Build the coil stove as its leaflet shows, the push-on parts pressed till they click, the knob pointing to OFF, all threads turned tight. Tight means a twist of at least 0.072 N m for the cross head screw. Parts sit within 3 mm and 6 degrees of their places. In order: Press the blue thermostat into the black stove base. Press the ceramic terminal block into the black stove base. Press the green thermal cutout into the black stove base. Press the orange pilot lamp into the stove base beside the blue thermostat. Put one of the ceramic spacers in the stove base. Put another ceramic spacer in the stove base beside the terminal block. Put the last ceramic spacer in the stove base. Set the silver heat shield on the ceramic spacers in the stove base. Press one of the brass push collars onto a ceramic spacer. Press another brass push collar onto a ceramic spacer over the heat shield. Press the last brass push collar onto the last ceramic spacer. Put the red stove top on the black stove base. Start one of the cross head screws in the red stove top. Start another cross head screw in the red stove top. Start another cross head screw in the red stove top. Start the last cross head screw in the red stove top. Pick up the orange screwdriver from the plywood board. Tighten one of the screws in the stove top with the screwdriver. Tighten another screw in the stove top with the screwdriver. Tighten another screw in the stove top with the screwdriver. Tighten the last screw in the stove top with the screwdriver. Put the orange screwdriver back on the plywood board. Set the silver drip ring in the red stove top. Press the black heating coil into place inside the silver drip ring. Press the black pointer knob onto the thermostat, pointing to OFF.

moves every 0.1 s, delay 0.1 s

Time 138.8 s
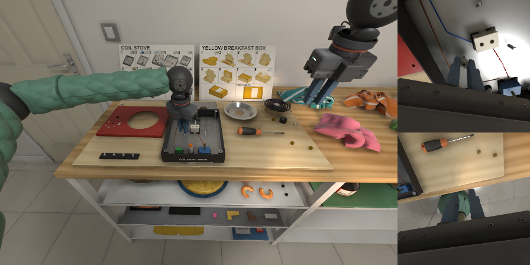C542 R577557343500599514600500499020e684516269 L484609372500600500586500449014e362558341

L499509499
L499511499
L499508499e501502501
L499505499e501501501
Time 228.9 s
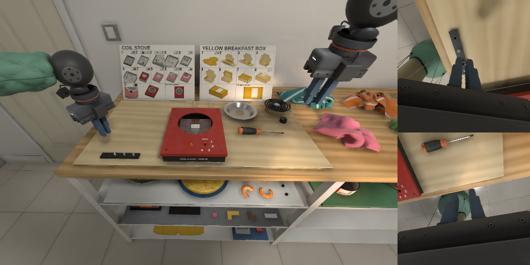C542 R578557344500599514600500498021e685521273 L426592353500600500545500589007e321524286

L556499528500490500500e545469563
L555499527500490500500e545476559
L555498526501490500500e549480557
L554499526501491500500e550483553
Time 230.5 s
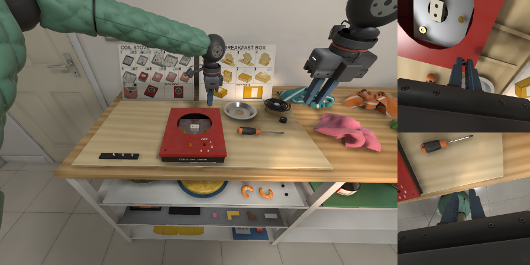C542 R577557343500599514600500498021e683521271 L516592400499600500492500600007e404502349

L514506507
L504505502
hold
hold
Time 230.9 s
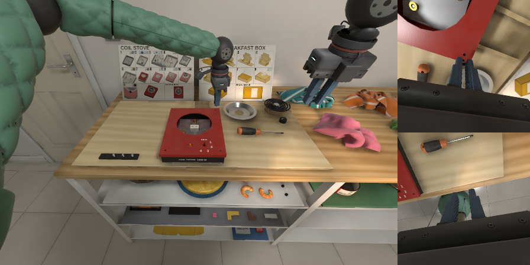C542 R577557343500599514600500498021e683520272 L520595402500600500489500599007e409503351

hold
hold
hold
L498498499
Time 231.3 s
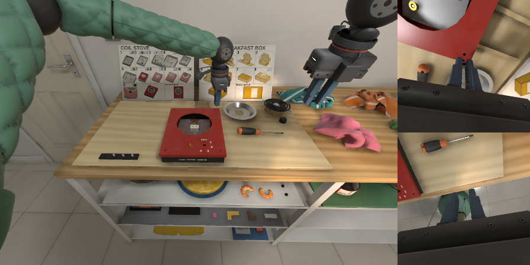C542 R577557343500599514600500498021e684521272 L520595402500600500489500599007e409503351

L497498499
hold
hold
hold
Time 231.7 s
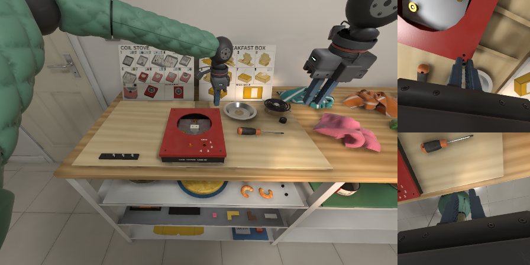C542 R577557343500599514600500498021e684521272 L520594402500600500489500599007e408503351

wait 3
L498504500
L498509501
L498512501
L499510500
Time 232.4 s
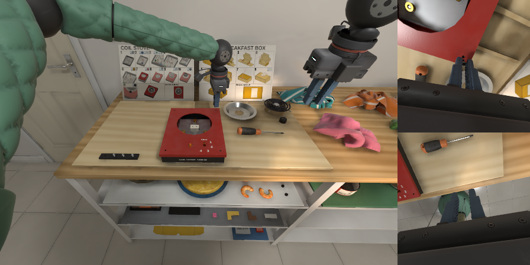C542 R577557343500599514600500498021e684521272 L519598403500600500489500599007e408505352

L499509499
L499507498
L499504498
hold
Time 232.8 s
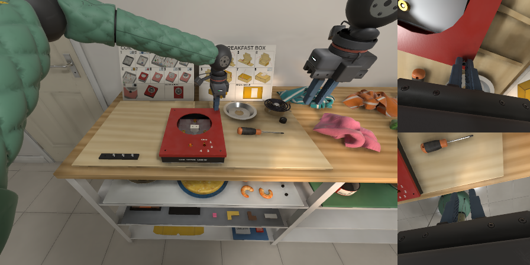C542 R577557343500599514600500498021e684521272 L519601403500600500489500599007e409507353

hold
L498499499
L498497499
hold
L498498499
L498500498
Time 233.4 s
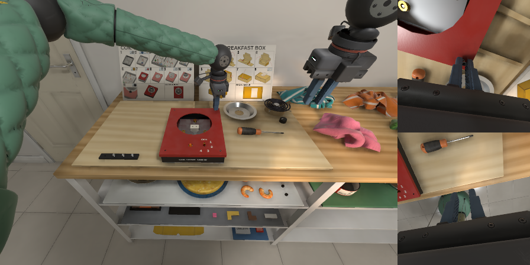C542 R577557343500599514600500498021e684521272 L519601403500600500489500599007e408507352

L499501499
L499501499
hold
hold
L499499499499500501500e509503503
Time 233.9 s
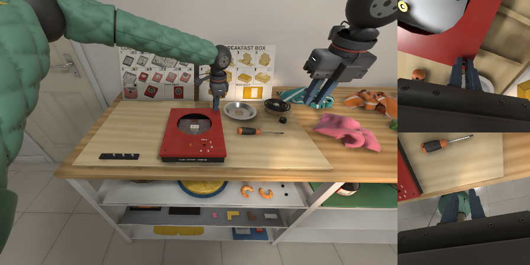C542 R577557343500599514600500498021e684521272 L519601403500600500489500599007e408507353

L500497498
L500497498500500500500
L500498498
L499500498
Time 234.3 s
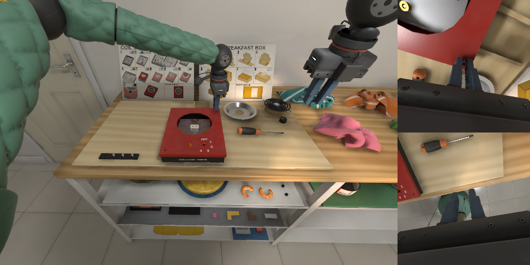C542 R577557343500599514600500498021e683521272 L519600402500600500489500599007e409506352

L499502498
hold
hold
hold
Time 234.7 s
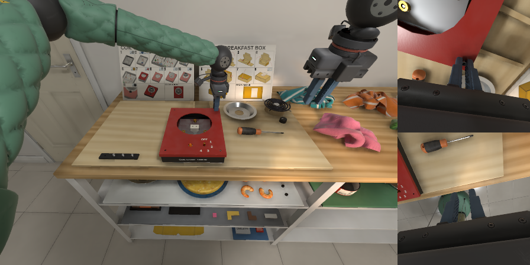C542 R577557343500599514600500498021e684521272 L519601402500600500489500599007e409507352

L499499498
L499500498
L499501498
L499502499500504500500
L499501499500523500500
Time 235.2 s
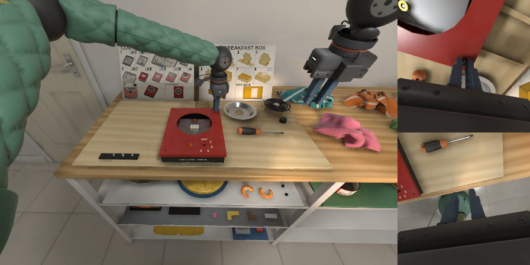C542 R577557343500599514600500498021e684521272 L519602402500600500490500599008e409507353

L499500499500544500500e499519507
L499500499500556500500
L499500498500558500500e498522507
L499500498500559500500e499520506
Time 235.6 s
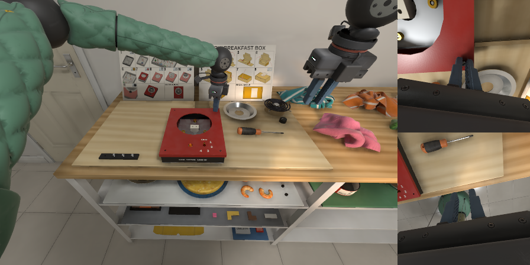C542 R577557343500599514600500498021e683521272 L519602402499600500550500587007e406514354

L499500498500558500500
L499500498500559500500e498522506
L499500498499558500500
L498500498499558500500e502519506
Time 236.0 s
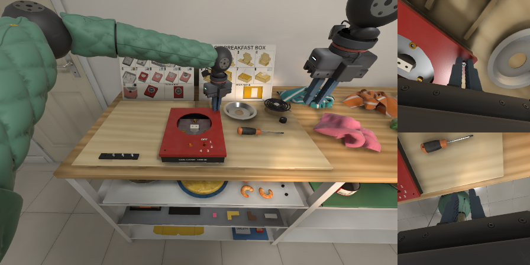C542 R577557343500599514600500498021e683521271 L519602402500600501598500520007e404520356

L498500498500558500500
L498500498500560500500e502517505
L498500498499558500500
L498500498499558500500e503517505
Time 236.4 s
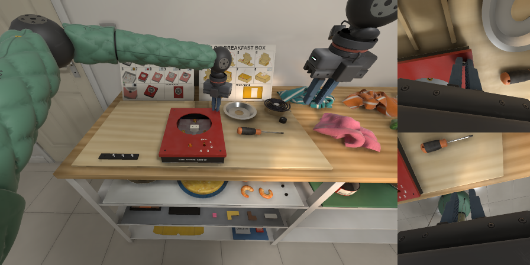C542 R577557343500599514600500498021e683521272 L519602402500600501581500441007e402525356

L498500498500558500500
L498500498500558500500e504514504
L498500498500558501500
L498500498500558501500e504515504
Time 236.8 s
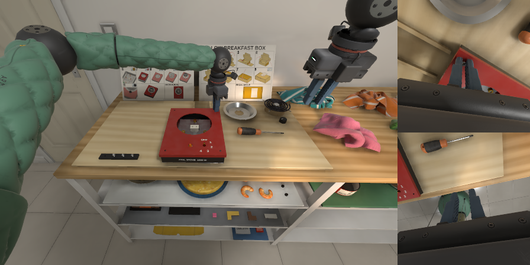C542 R577557343500599514600500498021e683521272 L520602402501600500510500401007e401530357

L498500499500558500500
L498500499500558500500e505514504
L498500499500559500500
L498500499500559500500e504511503
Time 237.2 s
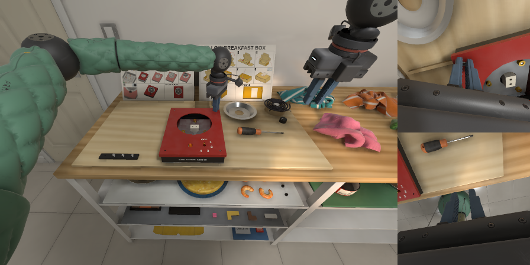C542 R577557343500599514600500498021e683521272 L520602402501600500433500426007e401534358

L498500499500558500500
L498500499500559501500e505511503
L498500499500559500500
L498500499500558500500e505510503
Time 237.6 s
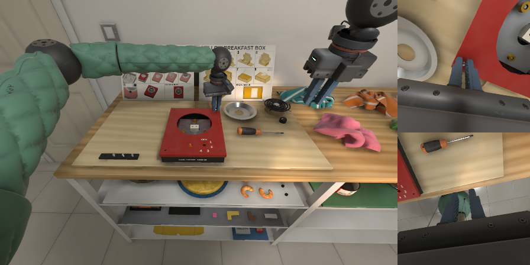C542 R577557343500599514600500498021e683521272 L519602402500600499400500501007e401537358

L498500499500554500500
L498500499500535500500
hold
hold
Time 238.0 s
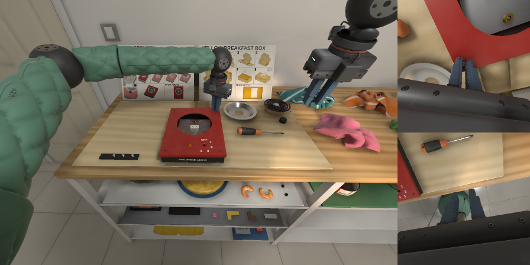C542 R577557343500599514600500498021e684521272 L519603402500600499419500558007e400539359

hold
L499500499500500500509
hold
hold
hold
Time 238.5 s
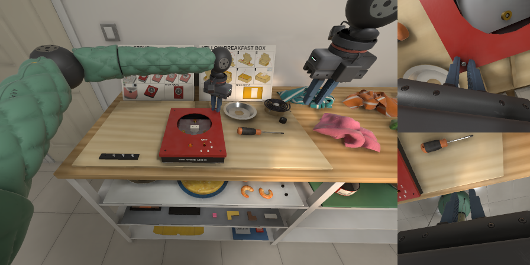C542 R577557343500599514600500498021e684521272 L520603402500600499419500559016e401540359

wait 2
L498491499
L496483498500499500500e503494500
L484479490501493500500e489489495
L469481481500485500503e474491490
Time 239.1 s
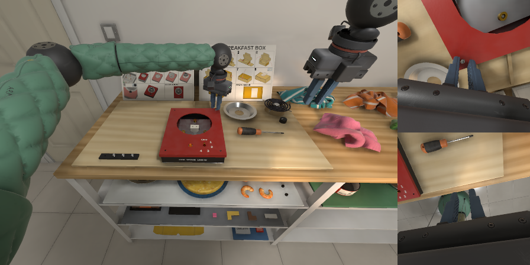C542 R577557343500599514600500498021e683521271 L517598400500600500417500556016e398536357

L454487474500479500500e459494484
L447494470500475500506e452498480
L444498468500473500500e448500476
L443499467499472500500e448501473
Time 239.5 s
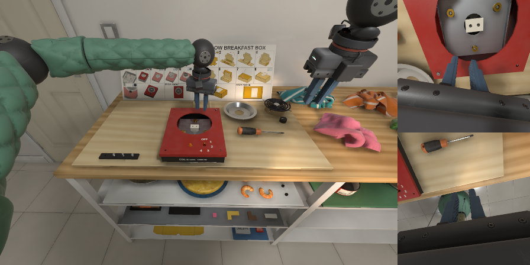C542 R577557343500599514600500498021e684521272 L497595389500600500403500525022e377533348

L442500466499472500500e447502469
L443499466500473500504e451502467
L444498467500473500500e451503464
L444498467499473500500e452504461
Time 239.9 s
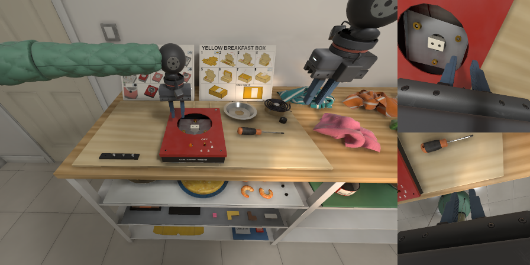C542 R577557343500599514600500498021e684521271 L474595375500600501401501485026e354533333

L443499467499473500500e454506458
L442500467499473501500e453508454
L442499467499472501500e454508450
L442499467500472500503e457509446
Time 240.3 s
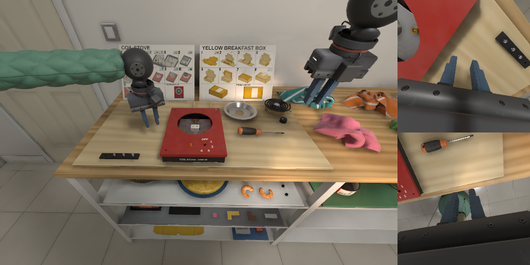C542 R578557343500599514600500498021e685521272 L450595362500600500415500448026e334535312

L443499468500473500500e459511443
L443499468499473500500e461514440
L450502471499476500500e469515446
L460505477500480501500e478513457
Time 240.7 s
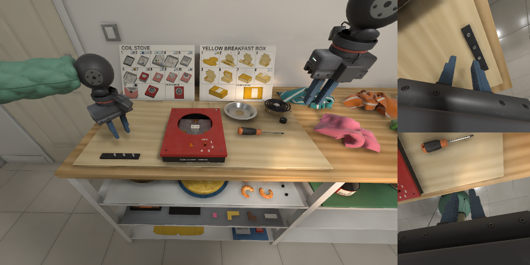C542 R578557343500599514600500498021e685521272 L428595350501600500440501420029e318541287

L476511486500488501500
L490514494
L499511498
hold
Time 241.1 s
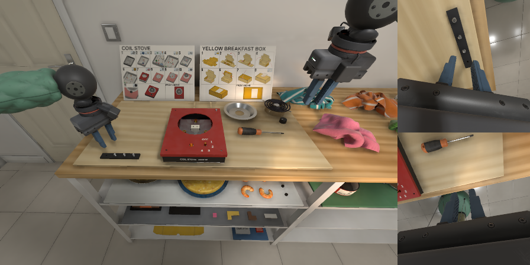C542 R578557344500599514600500498021e685521272 L422600346500600500449500414029e314544280

hold
hold
hold
hold
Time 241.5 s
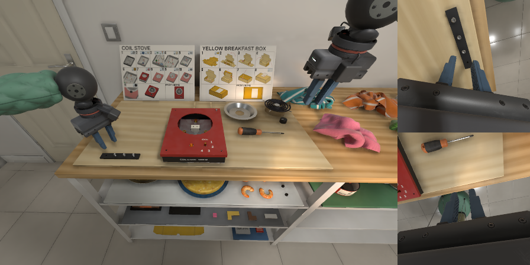C542 R578557343500599514600500498021e685521272 L422600346500600500449500414029e314544280

L501499500
hold
L501498499
hold
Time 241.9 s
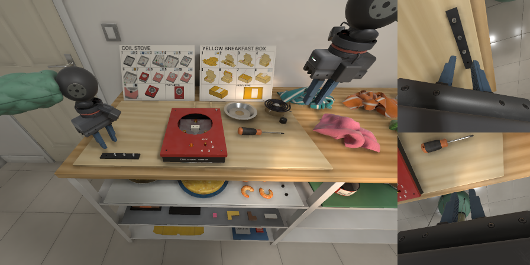C542 R578557343500599514600500498021e685521272 L422600346500600500449500414029e314544280

hold
L500507498
L500517498
L500525499
